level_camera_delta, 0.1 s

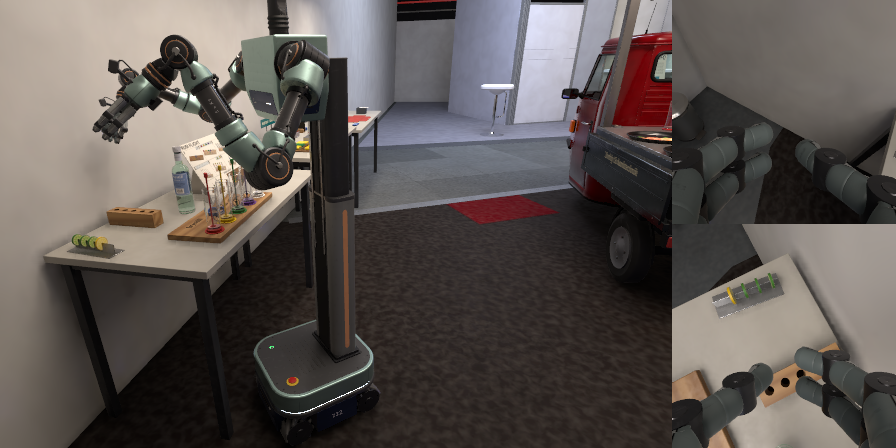R -848 263 1551, -25 91 -34, -79 0 61, 15, tips 0 -16 145, 12 16 147, -12 15 146. L -515 132 910, -74 64 -21, -27 0 96, 16, tips 0 17 145, 12 -16 147, -12 -16 147. Base. Camera 1430, -1 38 93, 100 2 0

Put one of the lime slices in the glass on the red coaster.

R500500500500500500501t500500500i500500500m500500500 L500500500500500500499t500499500i500500500m500501500 B509492551
